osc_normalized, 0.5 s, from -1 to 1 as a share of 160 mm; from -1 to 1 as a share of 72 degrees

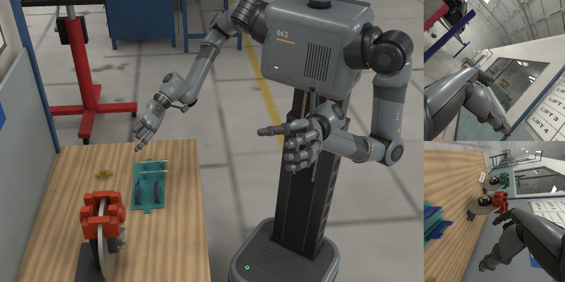R 397 -439 255, 46 -54 -71, 82 56 10, 60, tips 17 -5 124, 28 98 125, 6 44 75, -13 40 67. L 559 137 586, 81 -58 3, -55 -79 -27, 96, tips 17 13 122, 29 -106 123, 6 -107 125, -18 -107 121. Camera 1218 428 1121, -66 -45 -60, -56 83 0

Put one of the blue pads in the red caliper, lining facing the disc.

[0.093, 0.027, -0.689, 0.114, 0.105, -0.008, -0.24, 0.000, 0.000, 0.000, 0.000, 0.000, 0.000, 0.000, 0.000, 0.000, 0.000, 0.000, 0.000, 0.000, 0.000, 0.000, 0.000, 0.000, 0.000, -1.00, 0.000, 0.000, 0.000, 0.000, 0.000, 0.000, 0.000, 0.000, 0.000, 0.000, 0.000, 0.000]
